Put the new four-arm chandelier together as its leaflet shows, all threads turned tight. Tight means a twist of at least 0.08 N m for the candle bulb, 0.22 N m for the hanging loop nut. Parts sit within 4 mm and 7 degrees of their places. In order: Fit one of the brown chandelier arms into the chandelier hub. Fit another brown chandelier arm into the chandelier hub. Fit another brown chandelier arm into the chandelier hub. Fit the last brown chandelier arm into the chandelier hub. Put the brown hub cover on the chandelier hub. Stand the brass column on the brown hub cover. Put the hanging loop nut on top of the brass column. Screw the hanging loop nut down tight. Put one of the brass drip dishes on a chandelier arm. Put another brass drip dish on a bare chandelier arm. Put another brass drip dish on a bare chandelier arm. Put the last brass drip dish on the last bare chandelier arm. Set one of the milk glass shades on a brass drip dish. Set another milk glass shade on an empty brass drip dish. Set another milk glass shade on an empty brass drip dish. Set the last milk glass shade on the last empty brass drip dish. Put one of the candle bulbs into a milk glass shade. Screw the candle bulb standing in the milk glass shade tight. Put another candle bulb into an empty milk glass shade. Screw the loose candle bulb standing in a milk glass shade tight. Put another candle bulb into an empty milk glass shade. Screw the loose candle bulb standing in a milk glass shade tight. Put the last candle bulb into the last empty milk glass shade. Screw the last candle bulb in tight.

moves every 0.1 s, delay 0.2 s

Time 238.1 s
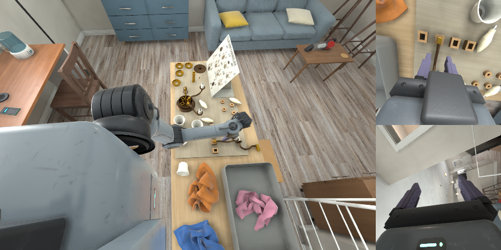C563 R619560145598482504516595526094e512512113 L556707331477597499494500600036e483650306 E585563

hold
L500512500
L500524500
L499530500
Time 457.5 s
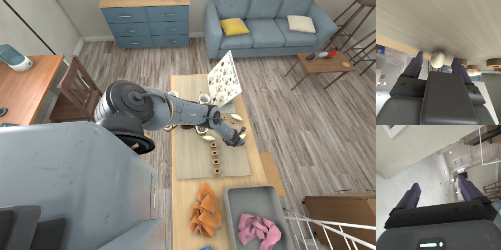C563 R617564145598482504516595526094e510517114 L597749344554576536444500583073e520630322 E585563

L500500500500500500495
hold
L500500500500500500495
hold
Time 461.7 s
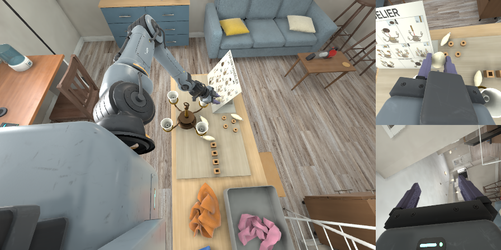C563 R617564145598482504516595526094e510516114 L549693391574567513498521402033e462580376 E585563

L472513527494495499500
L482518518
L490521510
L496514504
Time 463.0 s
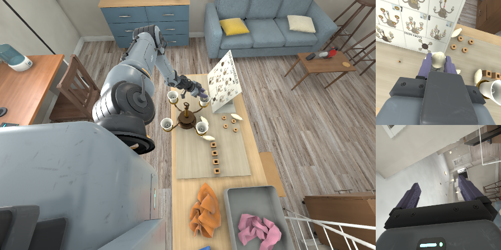C563 R617564145598482504516595526094e510516114 L532702408575565511514499401033e465587376 E585563

L500506499501500499500
L500505499501500499500
L499505500
L500506500
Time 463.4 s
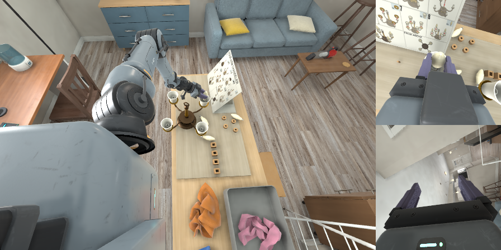C563 R617564145598482504516595526094e510516114 L532704407576564511514501401033e466589375 E585563

L501506500
L500504500
hold
hold
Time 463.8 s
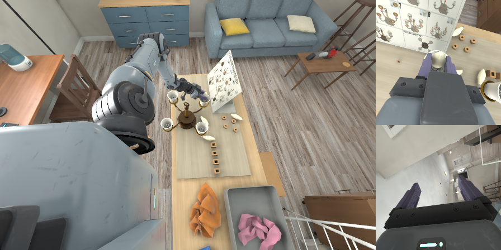C563 R617564145598482504516595526094e510516114 L532706407576564512514501401033e467592374 E585563

L500501500500500500519
hold
hold
hold
L500500500
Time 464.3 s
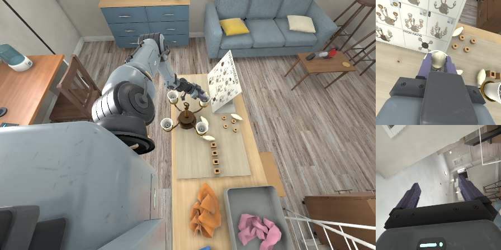C563 R617564145598482504516595526094e510516114 L532707408576564511515500401040e467592374 E585563

hold
L500500500500500503500
L500501501499500513500
L501502501497499523500
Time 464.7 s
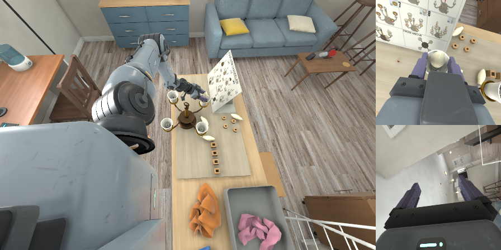C563 R617564145598482504516595526094e510516114 L531707407576564512514501401052e467592374 E585563

L501502501495497528500
L499502499494494529500
L498501499492487529500
L498501500491478529500
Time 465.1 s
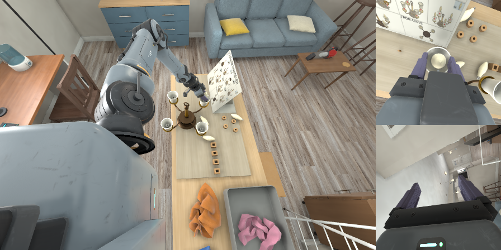C563 R617564145598482504516595526094e510516114 L532708408550586509518501402052e465584376 E585563

L498502500488468528500
L498501499487459523500
L499500499491450513500e534514491
L499500499496447505500
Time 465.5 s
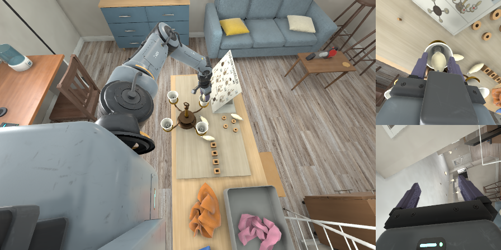C563 R617564145598482504516595526094e510516114 L531709408509600504553499416052e477586375 E585563

L499501500499453501500
L499501500500464501500
L500500500500481500500
L501500500500494500500
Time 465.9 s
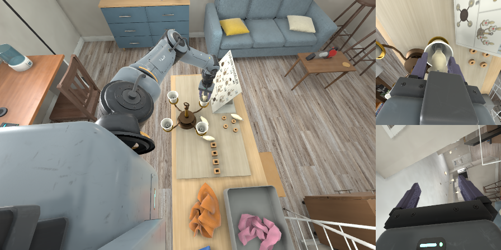C563 R617564145598482504516595526094e510516114 L530709407500600500596500473052e484591373 E585563

hold
hold
L500500500500501500496
hold
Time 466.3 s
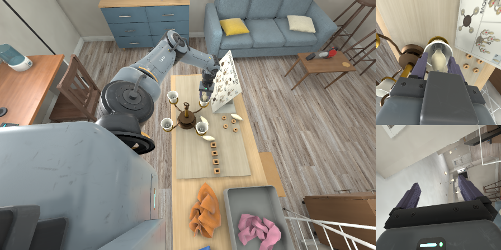C563 R617564145598482504516595526094e510516114 L531709407500600500599500484052e484591372 E585563

hold
hold
L500500500500500500496
hold
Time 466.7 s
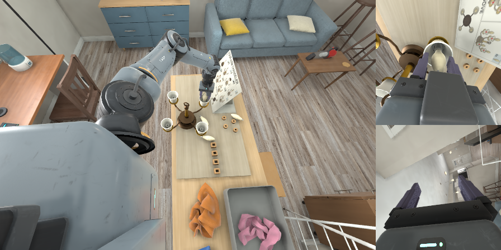C563 R617564145598482504516595526094e510516114 L530709407500600500599500483048e484591372 E585563

L500500500500500500496
hold
L500500500500500500496
hold
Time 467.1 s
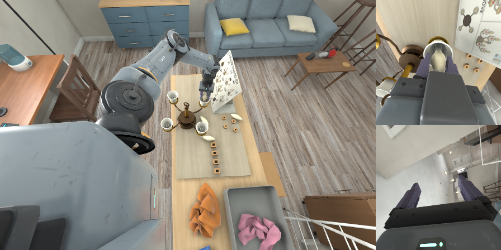C563 R617564145598482504516595526094e510516114 L530709407500600500599500483040e484591372 E585563

L500500500500500500496
hold
L499500500500500500496
hold
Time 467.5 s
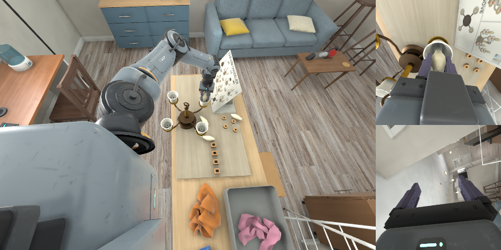C563 R617564145598482504516595526094e510516114 L531709407500600500598500483033e484591372 E585563

L500500500500505500500
L500500500500525500500
L500500500500545500500
L500500500500553500500
L500500500501555500500e504494501
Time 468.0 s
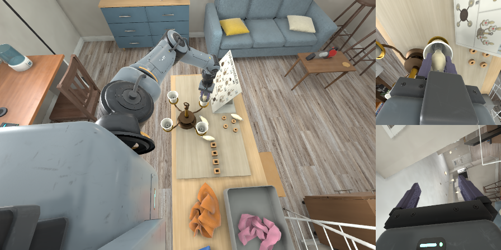C563 R617564145598482504516595526094e510516114 L530709407500600500591500458033e484591372 E585563

L500500500501555500500
L500500500500555500500
L500500500501555500500
L500500500501555500500
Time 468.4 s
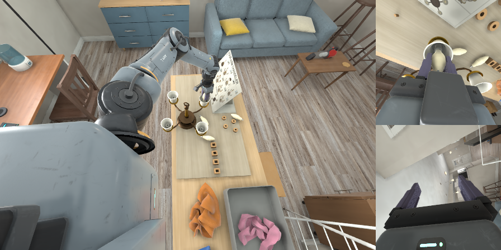C563 R617564145598482504516595526094e510516114 L530709407500600500530499404033e486589373 E585563

L500501501501555500500e506493499
L500501501501555500500
L500500500501555500500
L499500500501555500500e498501501
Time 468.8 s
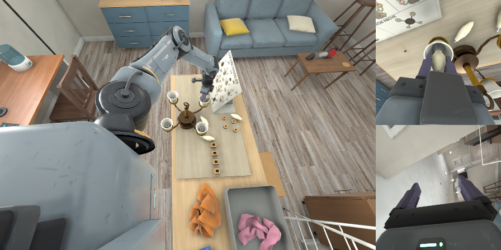C563 R617564145598482504516595526094e510516114 L530709407500600499448500414033e487587372 E585563

L499501500501554500500
L499501501501554500500
L500501500500555500500e499500499
L500501499500555500500
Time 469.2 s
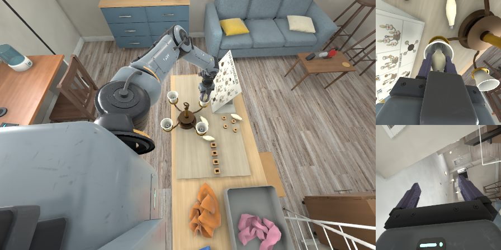C563 R617564145598482504516595526094e510516114 L530709407500600500402500481033e488587372 E585563

L499501499500555500500e497501500
L499501499500555500500
L498501500500555500500e499502501
L499501500500555500500
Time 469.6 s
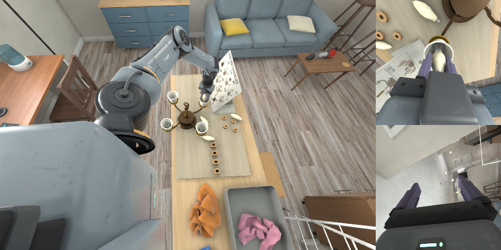C563 R617564145598482504516595526094e510517114 L531709407500600500420500561033e488587372 E585563

L498501500500555500500
L499501500501555501500e500500499
L499501500501555501500
L499501500500555500500e499501500
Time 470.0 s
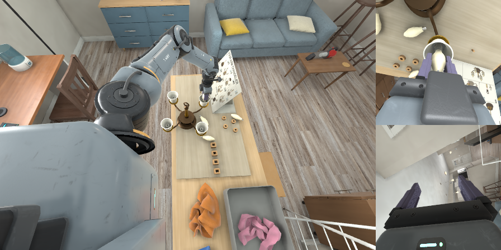C563 R617564145598482504516595526094e510517114 L531709407500600500492500600033e488587372 E585563

L499501500500555500500
L499501500501555500500
L500501499501555500500
L500501499500549500500
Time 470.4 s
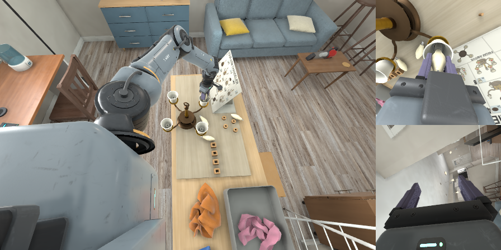C563 R617564145598482504516595526094e510516114 L530709407500600500569500572033e488587372 E585563

R500500500 L500501500500530500500
hold
hold
L500500500500500500512
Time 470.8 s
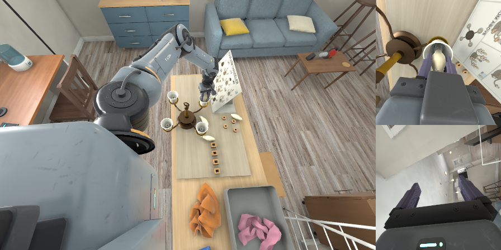C563 R617564145598482504516595526094e510516114 L530709407500600500597500523033e490585372 E585563

hold
hold
hold
hold
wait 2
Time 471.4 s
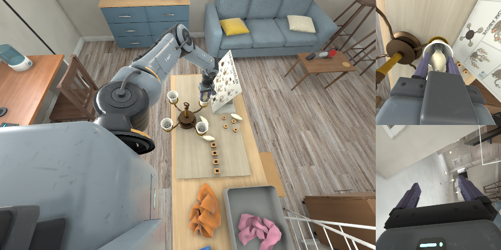C563 R617564145598482504516595526094e510516114 L530709407500600500597500523045e490585372 E585563

L500500500500485500500
L500500500500462500500
L500500500500448500500
L500500500501444500500
L500500500501444500500
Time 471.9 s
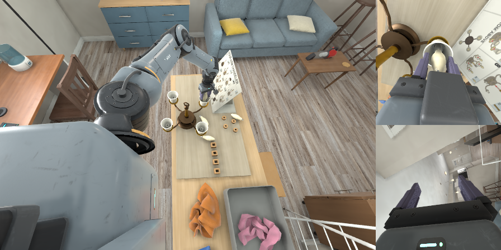C563 R617564145598482504516595526094e510516114 L530709407500600500588500548045e489586372 E585563

L500500500500444500500
L499500500500444500500
L500500500500444500500
L500500500500444500500
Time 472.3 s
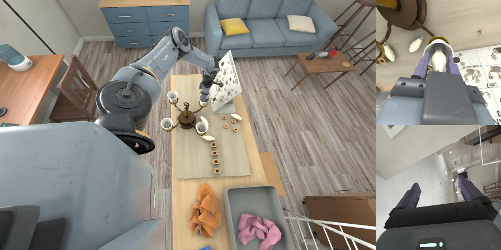C563 R617564145598482504516595526094e510516114 L530709407500600500521500598045e487588372 E585563

L500500500500444500500
L500500500500444500500
L500500500500444500500
L500500500500444500500e499501500
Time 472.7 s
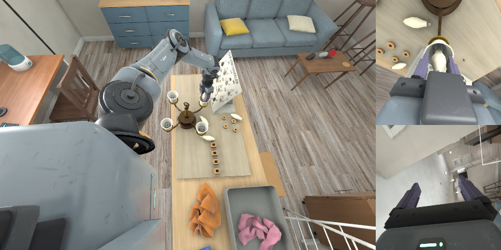C563 R617564145598482504516595526094e510516114 L530709407500600500440500580045e485591372 E585563

L500501500500444500500
L501500500500443500500
L499500499500444500500
L500500500501444500500
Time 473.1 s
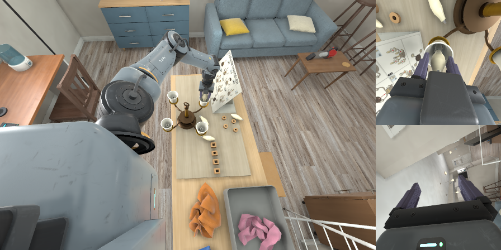C563 R617564145598482504516595526094e510516114 L531709407500600500400500506045e485592372 E585563

L500500500500444500500
L500500500500444500500
L500500500500444500500
L500500500500444500500
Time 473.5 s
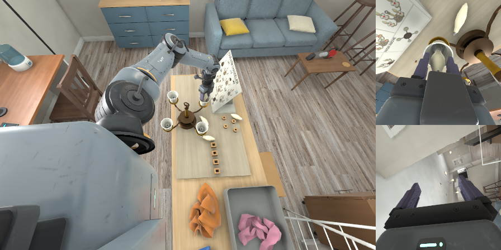C563 R618564145598482504516595526094e510516114 L530709407500600500430500428045e483594372 E585563

L500500500500444500500
L500500500500444500500
L500500500500444500500e500502499
L500500500500444500500
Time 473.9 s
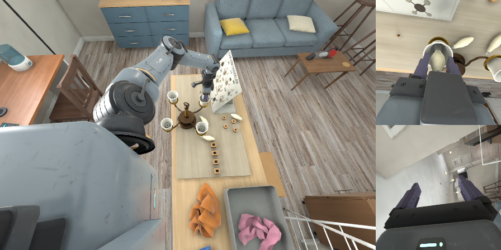C563 R617564145598482504516595526094e510516114 L530709407500600500509500400045e482596372 E585563

L501500500500444499500
L499501500500444500500
L499500500500444500500
L501500500500459500500
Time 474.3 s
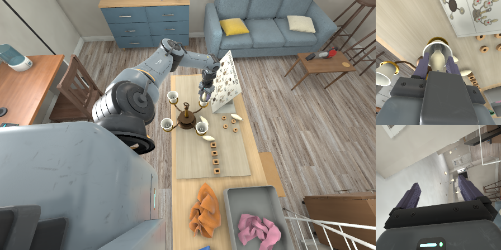C563 R618564145598482504516595526094e510517114 L531710407500600500581500442045e481598371 E585563

L500500500500482500500
hold
L499500500500500500500
L500500500500500500496
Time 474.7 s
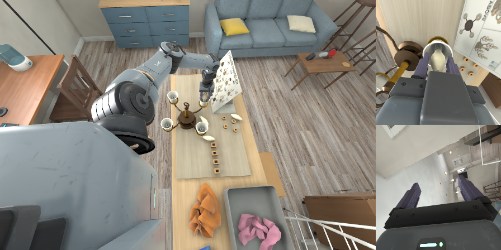C563 R618564145598482504516595526094e510517114 L531710407500600500600500497045e481600371 E585563

hold
hold
hold
L500500500500500500496
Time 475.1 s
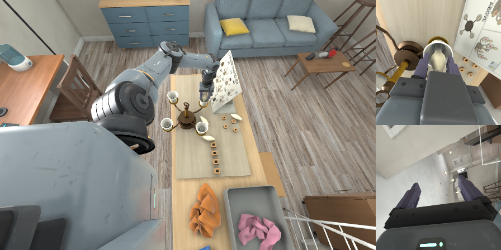C563 R617564145598482504516595526094e510517114 L530710407500600500600500497045e481600371 E585563

hold
L500500500500500500496
hold
L500500500500500500496
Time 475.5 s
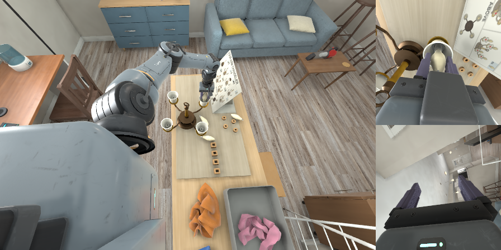C563 R617564145598482504516595526094e510517114 L530710407500600500600500497035e481600371 E585563

hold
hold
L500500500500515500500
L500500500500538500496
L500500500500552500500
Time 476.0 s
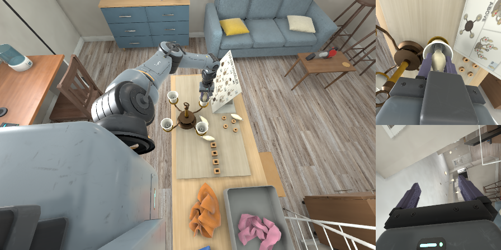C563 R617564145598482504516595526094e510517114 L530710407500600500600500497033e481600371 E585563

L500500500500556500500
L500500500500556500500e504493502
L500500500500556500500
L500500500500556500500
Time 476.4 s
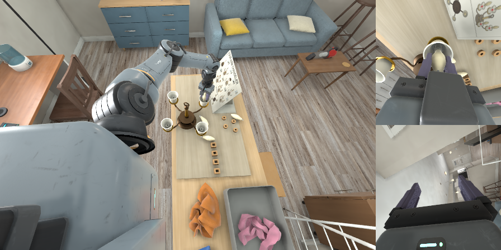C563 R617564145598482504516595526094e510517114 L530710407500600500574500433033e481598371 E585563

L500500500501556500500
L500500500501556500500
L500500501501557500500
L500501501501557500500
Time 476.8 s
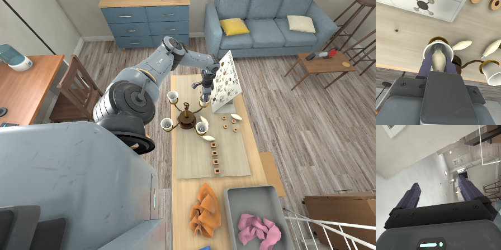C563 R617564145598482504516595526094e510516114 L530710407500600499498499400033e482596372 E585563

L500501500501556500500
L500501500501556500500
L500501500501556500500e503493501
L500501500500556500500
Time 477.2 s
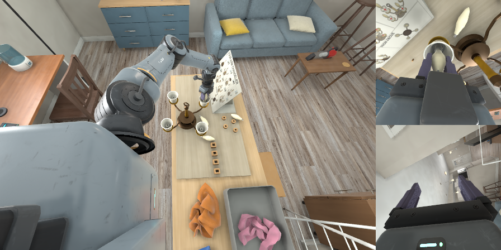C563 R617564145598482504516595526094e510517114 L530710407500600500423500436033e484595372 E585563

L499501500500556500500
L499501500500556499500
L499501499500557500500
L499501499500556500500
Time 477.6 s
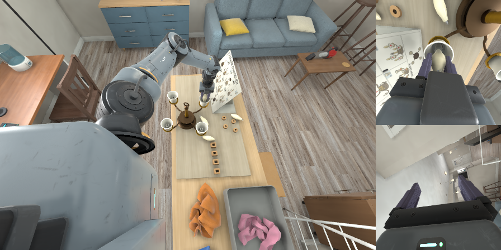C563 R618564145598482504516595526094e510517114 L531710407500600500401500516033e485592372 E585563

L499501499500556500500
L499501499500556500500
L499501499500556500500
L499501500501556501500e506494500
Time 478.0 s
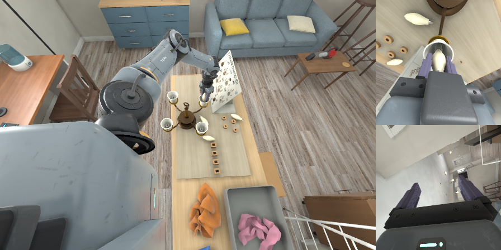C563 R618564145598482504516595526094e510517114 L531710407500600500448500586033e486591372 E585563

L499501500501556501500
L499501500500556500500
L499501500500556500500
L499501500501556500500
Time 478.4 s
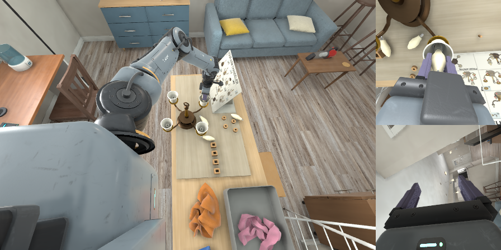C563 R618564145598482504516595526094e510516114 L531710407500600500531500595033e488588372 E585563

L500501500501556500500
L500501500500542500500
L500501500500519500500
hold
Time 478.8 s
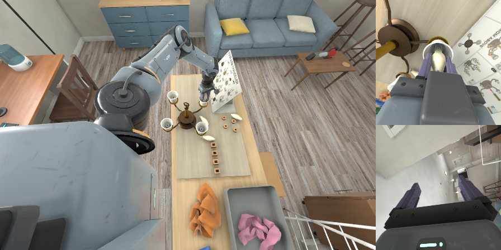C563 R617564145598482504516595526094e510516114 L530710407500600500592500539033e489586372 E585563

L500500500
L500500500500500500512
hold
hold
hold
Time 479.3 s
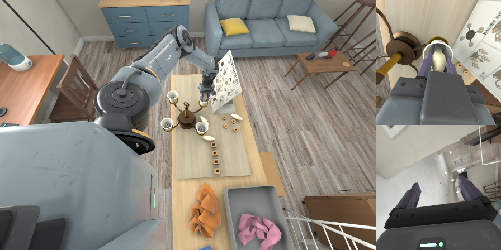C563 R617564145598482504516595526094e510516114 L530710407500600500597501522033e490586372 E585563

hold
hold
hold
L500500500501485500500
L500500500501462500500
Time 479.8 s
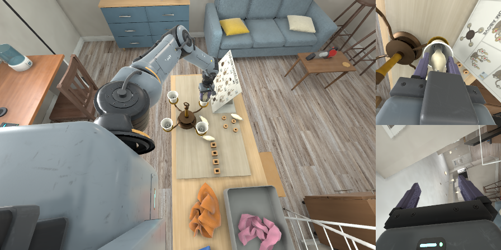C563 R617564145598482504516595526094e510516114 L530710407500600500597500523045e490586372 E585563

L500500500500448500500
L500500500500444499500
L500500500500444500500
L500500500500444500500e499502500
